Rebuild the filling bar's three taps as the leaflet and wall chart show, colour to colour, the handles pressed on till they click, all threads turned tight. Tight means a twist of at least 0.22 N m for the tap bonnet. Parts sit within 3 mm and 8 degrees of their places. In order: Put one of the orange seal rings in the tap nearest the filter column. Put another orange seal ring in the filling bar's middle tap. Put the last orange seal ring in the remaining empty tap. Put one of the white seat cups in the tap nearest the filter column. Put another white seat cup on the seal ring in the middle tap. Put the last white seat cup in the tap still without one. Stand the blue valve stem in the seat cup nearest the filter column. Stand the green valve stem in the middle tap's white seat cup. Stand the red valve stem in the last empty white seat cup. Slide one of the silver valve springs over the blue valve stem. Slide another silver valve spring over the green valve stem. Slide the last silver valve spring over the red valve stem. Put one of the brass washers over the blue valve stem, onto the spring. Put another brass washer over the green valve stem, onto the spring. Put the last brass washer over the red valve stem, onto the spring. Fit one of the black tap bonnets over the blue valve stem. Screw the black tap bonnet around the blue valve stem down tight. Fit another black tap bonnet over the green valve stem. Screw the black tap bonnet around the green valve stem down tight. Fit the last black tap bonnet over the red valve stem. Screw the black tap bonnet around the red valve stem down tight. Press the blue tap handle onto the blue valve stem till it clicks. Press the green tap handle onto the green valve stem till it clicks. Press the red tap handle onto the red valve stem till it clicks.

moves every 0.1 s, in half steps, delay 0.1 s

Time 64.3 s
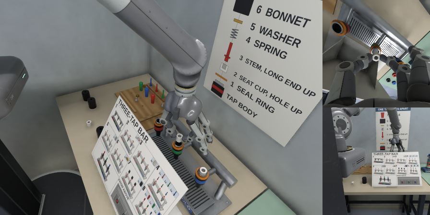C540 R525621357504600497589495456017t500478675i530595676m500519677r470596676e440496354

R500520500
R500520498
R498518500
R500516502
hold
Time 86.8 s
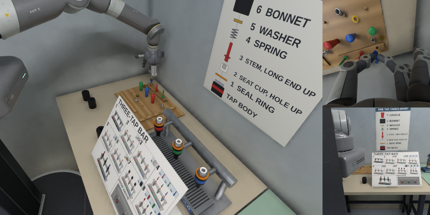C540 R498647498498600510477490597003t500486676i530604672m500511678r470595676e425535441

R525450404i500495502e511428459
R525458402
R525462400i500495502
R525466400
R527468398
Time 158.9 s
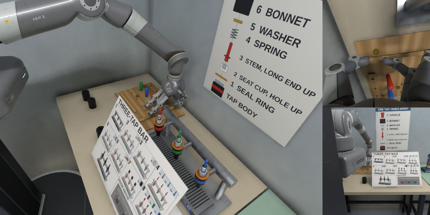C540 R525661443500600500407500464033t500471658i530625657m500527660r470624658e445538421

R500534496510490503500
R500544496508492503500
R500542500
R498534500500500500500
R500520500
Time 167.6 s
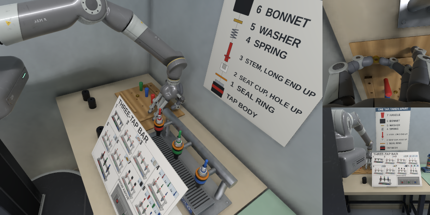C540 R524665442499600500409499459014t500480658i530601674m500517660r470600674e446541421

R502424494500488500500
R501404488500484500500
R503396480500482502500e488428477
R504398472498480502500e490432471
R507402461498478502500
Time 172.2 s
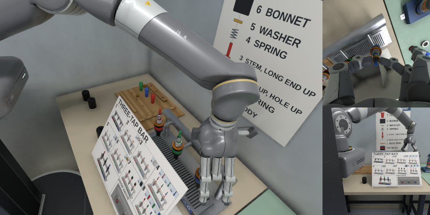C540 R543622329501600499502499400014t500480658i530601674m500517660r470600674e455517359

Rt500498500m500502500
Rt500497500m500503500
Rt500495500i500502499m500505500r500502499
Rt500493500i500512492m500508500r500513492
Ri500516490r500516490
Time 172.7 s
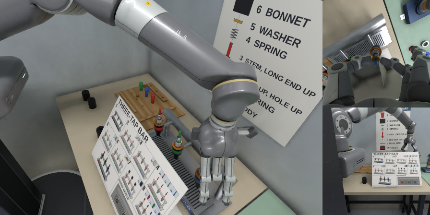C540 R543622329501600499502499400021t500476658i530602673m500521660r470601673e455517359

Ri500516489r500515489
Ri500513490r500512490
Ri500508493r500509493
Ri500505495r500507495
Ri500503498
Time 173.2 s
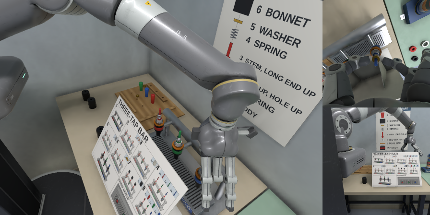C540 R543622329501600499502499400032t500472658i530622659m500526660r470623658e455517359

R500490500
R500474500
R498456502500502500500
R498444504500504500500
R499434516500510500500
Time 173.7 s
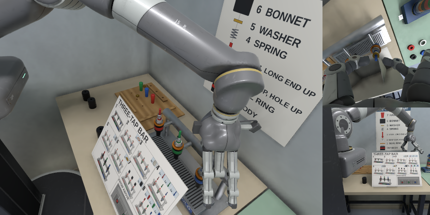C540 R543614330501600499501499400032t500471658i530625657m500526660r470624657e453515360

R499426540500518500500
R495432567500522500500e478460530
R492452589500526500500e481464539
R491476599500530502500
R491492605500532502500
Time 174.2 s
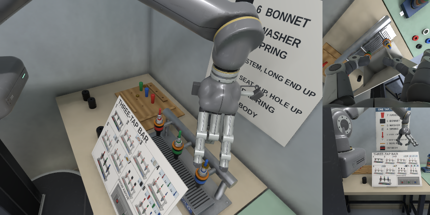C540 R541598346502600499481499402032t500471658i530625657m500526660r470624657e448504367

R487504605502534502500
R485510605502536500500
R483516603500538500500
R483522603500538500500
R481526602500540500500
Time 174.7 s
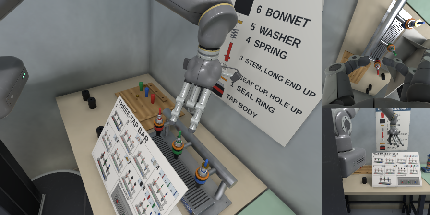C540 R537601376501600499448500415032t500471658i530625657m500526660r470624657e444501384

R479528600500542500500
R477530600502544500500
R477532598502544502500
R475532598500544502500e487512549
R475534596500546500500
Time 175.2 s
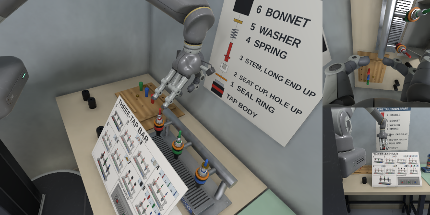C540 R531609404500600499417500444032t500471658i530625657m500526660r470624657e440503400

R471536596500546500500
R468538594500546500500
R468540594500546500500
R468542592500546500500
R466540593502546500500
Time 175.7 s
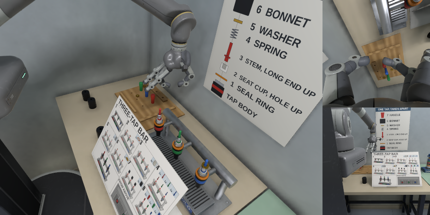C540 R523620430500600499401500486032t500471658i530625657m500526660r470624657e435508415

R464540591500544500500
R464542591500544500500
R462544591500544500500
R460544587500542500500
R460544587502540498500e481534539
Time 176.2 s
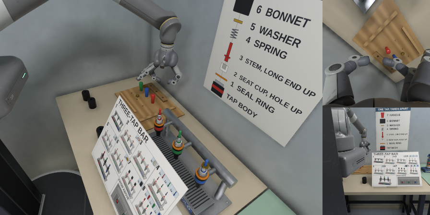C540 R513632456499600499405500530032t500471658i530625657m500526660r470624657e429517430

R458546587502540500500
R458546585500538500500
R456546583500536500500
R456546583502534500500
R456548583502532500500
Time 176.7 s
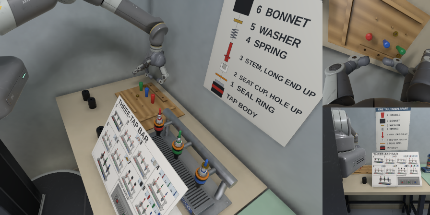C540 R501644480499600499422500563032t500471658i530625657m500526660r470624657e422529441

R453550581500530500500
R451548578500526500500
R455546573502522498500
R464540559502516498500
R477530538502510500500
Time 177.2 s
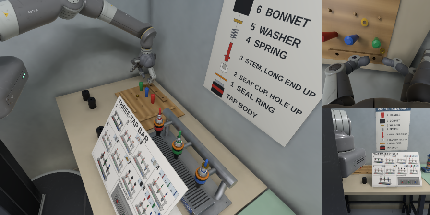C540 R488658501500600499441501581032t500471658i530625657m500526660r470624657e416544449

R487516521502506500500
R494506506
hold
hold
hold
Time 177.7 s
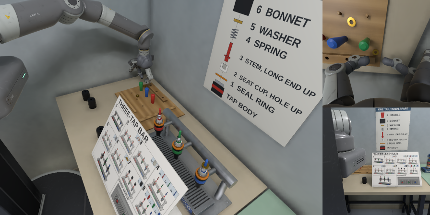C540 R485661505500600500444500583032t500471658i530625657m500526660r470624657e415549451

hold
R502508500500512500500t500501500m500499500
R504518500500524500500t500503499i500497502m500496499r500498502
R504532498500522500500t500501500i500500499m500499500r500500499
R502538498502512500500t500502499i500497502m500497499r500498501
R500536498502506500500t500500501i500502498m500499500r500501499
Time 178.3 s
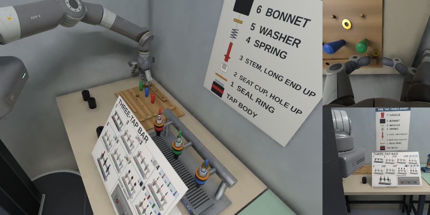C540 R486665505500600500455500589028t500473657i530622659m500524659r470624658e416553451

R500528500t500502499i500499502m500496499r500501499
R500522500t500501501i500502498m500500501r500505495
R500514502t500501500i500500501m500498500r500504497
R498506500i500502499m500502501r500505496
hold
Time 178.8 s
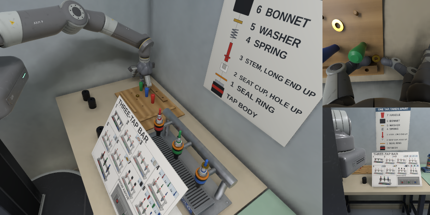C540 R486673505500600500458500591025t500474658i530623658m500522660r470620661e417559450

R500502500r500502498
hold
Rt500505500m500495500
hold
hold
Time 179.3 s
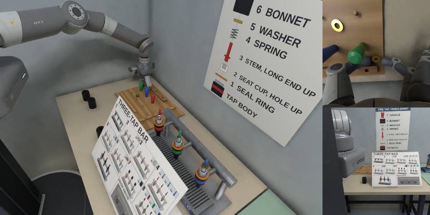C540 R486673505500600500458500591025t500475657i530624658m500523660r470622660e417559450

Rt500503500m500495500
Rt500503501
hold
Rt500499499i500501499m500499499
Rt500501498i500498502m500496497r500499500
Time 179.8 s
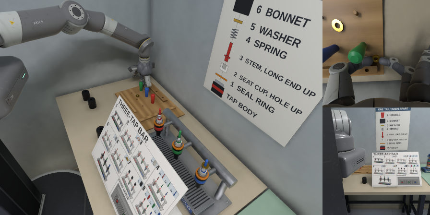C540 R486672505500600500458500591015t500480658i530624658m500517660r470622660e417559450

Ri500494505r500495504
Rt500502499i500492507m500495498r500494505
Ri500492506r500496503
Ri500495504m500496499r500497502
Ri500497502
Ri500496503r500497502
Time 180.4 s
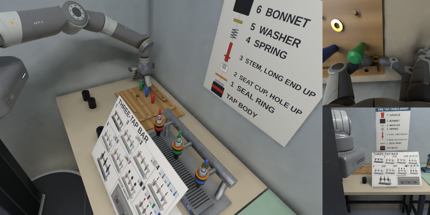C540 R486673505500600500458500591015t500479657i530613667m500517659r470612667e417559450

Ri500498502r500496503
Ri500498502r500496503
Ri500499500r500498501
Rr500501499
R500498500i500499501
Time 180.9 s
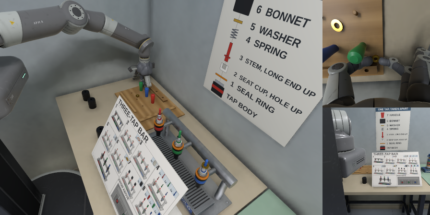C540 R486673505500600501458499591015t500479657i530610669m500516659r470609669e417559450

R500496500i500495503r500497501
R500490500
R500486500t500503499i500501499m500496498r500495503
R500482500i500506496r500493504
R500482500
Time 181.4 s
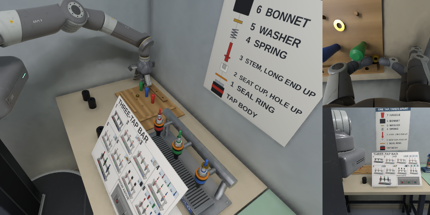C540 R486670505500600501458499591014t500479657i530603673m500516659r470606671e417557450

R500486500
hold
R500498498
hold
hold
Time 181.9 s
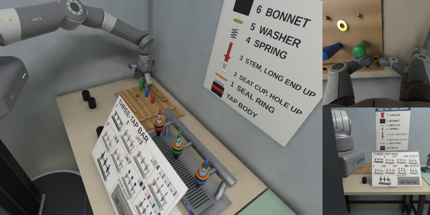C540 R486668505500600501458500591014t500479657i530607671m500516659r470601674e416555451

hold
R500492500
R502480498e508482497
R511470489e512476495
R526466474500502500500
R543462457500504500500
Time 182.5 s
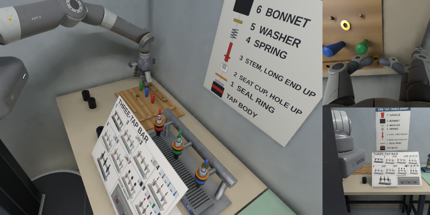C540 R487664504500600501458500591014t500479657i530607671m500516659r470601674e417551450

R558456442500506500500
R565456431498506502500
R565458427500508502500
R563462423500508500500
R561460422500508500500
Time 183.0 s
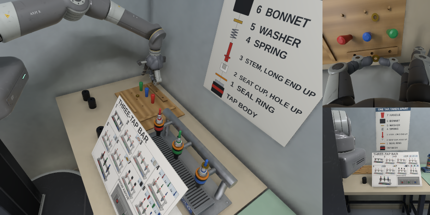C540 R503653488499600501463499593014t500479657i530607671m500516659r470601674e424543444

R557460420500508500500
R555462418498508500500
R550462414498510500500
R548462412500510500500e527466462
R544462411500510500500
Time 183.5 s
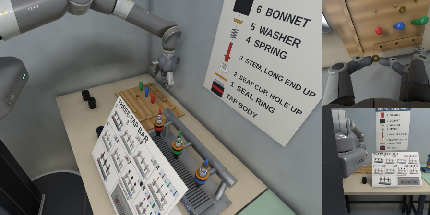C540 R518642466500600500470500596014t500479657i530607671m500516659r470601674e432535435

R540462409500510500500
R536464407498510500500
R532464406498510500500
R527464404500512500500
R521464402500512500500
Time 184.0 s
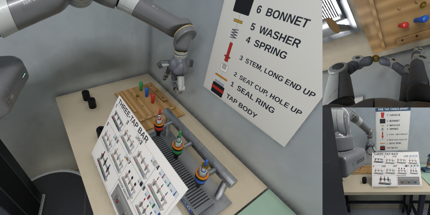C540 R529632440500600500480500598014t500479657i530607671m500516659r470601674e438527425

R517464403500510500500
R513466401500510500500
R509468397498510500500
R503468398498510500500e507466459
R497470398500510500500
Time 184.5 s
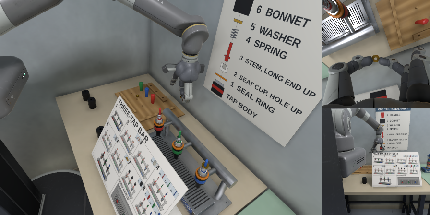C540 R534622412500600501490499599014t500479657i530607671m500516659r470601674e441518415

R495470398500510500500
R491472398500508500500
R487474401500508502500
R483474399498508502500
R479478399498506500500
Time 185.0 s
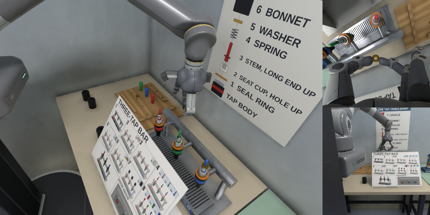C540 R532614384500600501499499600014t500479657i530607671m500516659r470601674e442509404

R475484405500506500500
R476488415500506500500
R482498437
R489506463
R495506484
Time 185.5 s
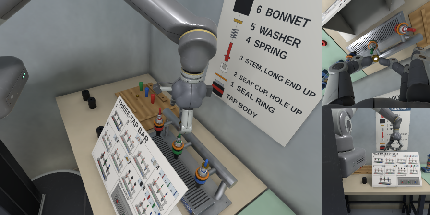C540 R526610359500600501504499600014t500479657i530607671m500516659r470601674e442503396

hold
hold
hold
hold
R500512500
R500524500
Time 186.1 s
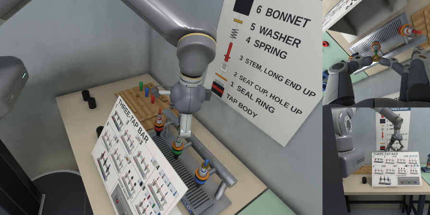C540 R525611358500600501504499600014t500479657i530607671m500516659r470601674e442504395

R500528500
R500528500502500502500
R500526500
R500522500
R500518502
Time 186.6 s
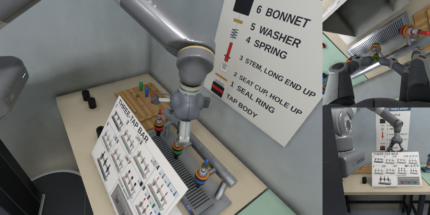C540 R525618357499600502504498600014t500479657i530607671m500516659r470601674e445507395

R500514500
R500508500
hold
hold
Ri500503498m500497499
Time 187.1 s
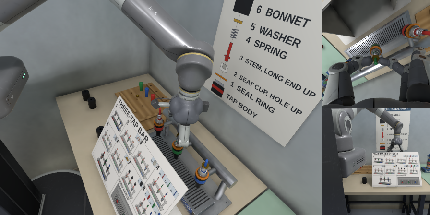C540 R525622358499600502504498600014t500479657i530607671m500516659r470601674e446509395

Rt500501500i500501499m500499500
Rt500499500i500501500m500501500
Rt500497500m500502500
Rt500496500i500501499m500504500
Rt500493500i500509494m500509500r500511494
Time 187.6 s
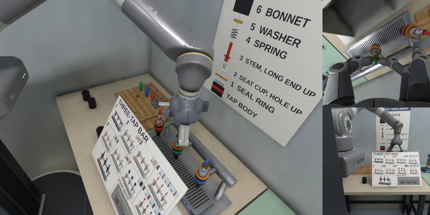C540 R525622358499600502504498600015t500478657i530606671m500517660r470601674e446509395

Ri500513491m500508500r500516490
Rr500516489
Ri500507494r500512491
Ri500507494r500509492
R500496500m500501500r500507494
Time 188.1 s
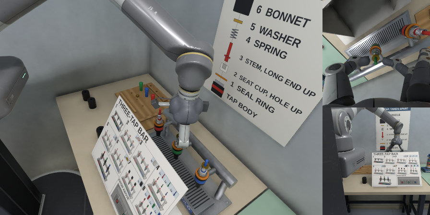C540 R525622358499600502504498600031t500472657i530619662m500526660r470618663e446509395

R500482500
R498464500
R496450504500496500500
R495444512500492500500
R483450541498482500500e467460514
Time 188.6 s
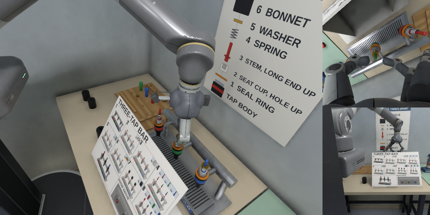C540 R525615358500600502502498600032t500471657i530624657m500527660r470624657e443505395

R471462572498474500500
R464480593500466500500i500500499
R461498599500460500500
R461512601500456500500i500501499
R459516599500452500500
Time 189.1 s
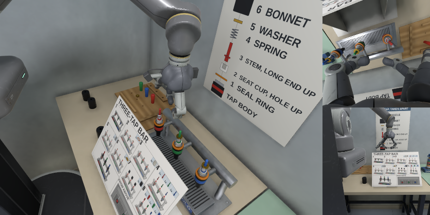C540 R517606378500600501475499597032t500471657i530623658m500527660r470624657e432495403

R459522599500450502500
R461524599500448502500
R463528597500444500500
R461532597500442500500
R463534597500442500500e480502523
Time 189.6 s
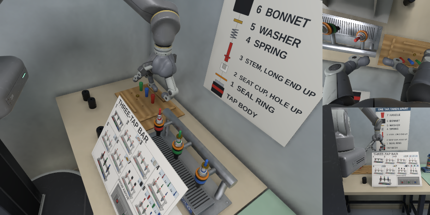C540 R506613405500600501431499573032t500471657i530625657m500527660r470624657e422492413

R462536595500442500500
R462538593500442500500
R462540595500442498500
R462544595502442498500
R464546591502444500500
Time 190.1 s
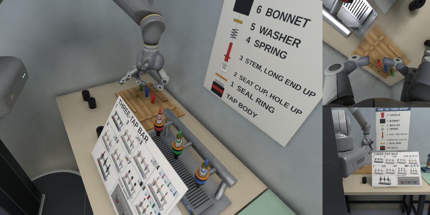C540 R496623432500600500403500524032t500471657i530625657m500527660r470624657e417495421

R464548589500446500500
R466550589500446500500
R464554587500450500500
R466556585502454500500e502538530
R468562582502456500500e506542528
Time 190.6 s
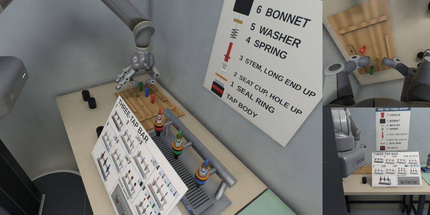C540 R486637457500600499404499471032t500471657i530625657m500527660r470624657e416504431

R471566576502460498500
R474572566502466498500
R479570550502474500500e495560538
R488556529502482500500
R495536510500490500500
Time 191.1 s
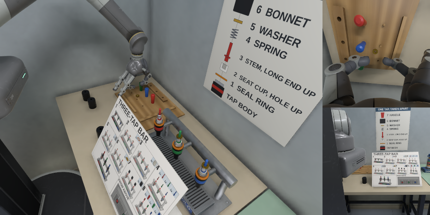C540 R478656477500600499421499439032t500471657i530625657m500527660r470624657e416519441

R498516502
R500504500502500498500
hold
hold
hold
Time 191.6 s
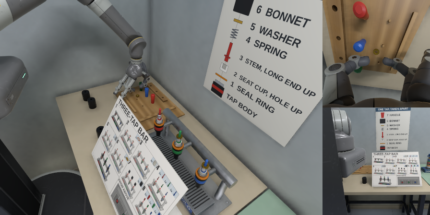C540 R477661478500600500424500436032t500471657i530625657m500527660r470624657e416523443

R500518498500500502500t500503500m500497500
R498538498t500502500i500498502m500497499r500498501
R500546498t500503500i500499500m500497500r500501500
R500540500t500501500i500499501m500498499r500500501
R498530498i500501499m500499501r500502499
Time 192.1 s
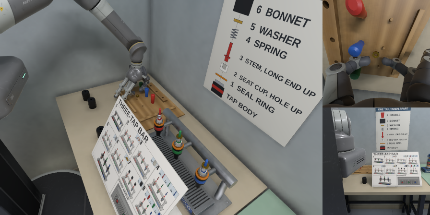C540 R477668478499600500424499435028t500473657i530624658m500524659r470623658e418528444

R500520500i500500501m500498500r500498502
R502508500t500499500i500500499m500501500r500499500
Rt500501500m500501500
Rt500500501i500501499r500502498
Ri500505496r500502499
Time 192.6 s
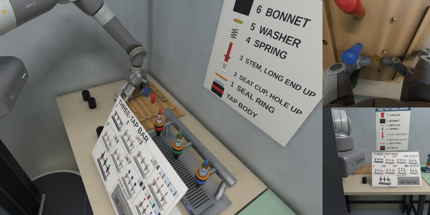C540 R477673478500600500424500436027t500474657i530621660m500523660r470623658e419531445

Rt500505500i500504496m500496500
Rt500505500
Rm500495500
Rt500503500m500495500
Rt500503500m500496500
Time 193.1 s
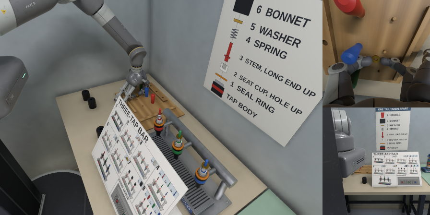C540 R477673478500600500424500436019t500478658i530624657m500520660r470625657e419531444

hold
Rt500499500m500499500
Rt500500499i500497503m500497499r500498502
Rt500501499i500494505m500495498r500494505
R500502500t500503499i500493506r500491507
Ri500492506r500492507
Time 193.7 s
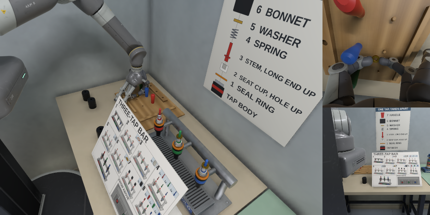C540 R477673478500600500424500436015t500479658i530622659m500517660r470623659e419531444

Ri500492506r500492506
Ri500492506r500492506
Ri500492505
Ri500492505r500494504
hold
